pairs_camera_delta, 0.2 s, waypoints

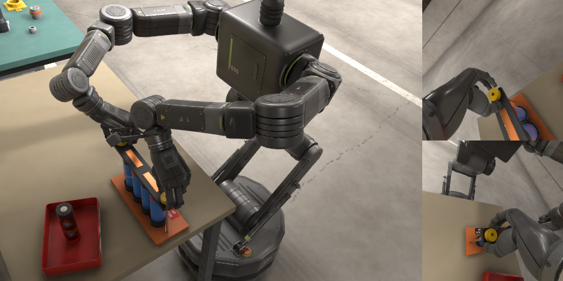R -258 -4 1051, -8 72 69, 100 2 10, 37, tips 15 20 124, 24 72 125, 6 73 126, -10 40 66, -21 39 59. L -112 142 920, -8 71 70, -55 -61 57, 36, tips 14 -21 124, 24 -73 125, 6 -72 125, -10 -40 66, -22 -39 60. Base. Camera 925, 9 -71 -69

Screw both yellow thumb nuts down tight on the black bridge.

R: position x=+1 y=+0 z=+0 rotation rx=+3.5 ry=-25.7 rz=-24.0 grip=+1 thumb thumb_x=+0 thumb_y=+0 thumb_z=+0 index index_x=+0 index_y=+0 index_z=+0 middle middle_x=+0 middle_y=+0 middle_z=+0 ring ring_x=+0 ring_y=+0 ring_z=+0 little little_x=-1 little_y=+1 little_z=-1 | L: position x=+0 y=+0 z=-1 rotation rx=+3.0 ry=-25.4 rz=-24.6 grip=+1 thumb thumb_x=-1 thumb_y=-2 thumb_z=+0 index index_x=+0 index_y=+0 index_z=+0 middle middle_x=+0 middle_y=+1 middle_z=+0 ring ring_x=+0 ring_y=+0 ring_z=+0 little little_x=+0 little_y=+0 little_z=+0 | base forward=+0 left=+0 turn_left=+0.0
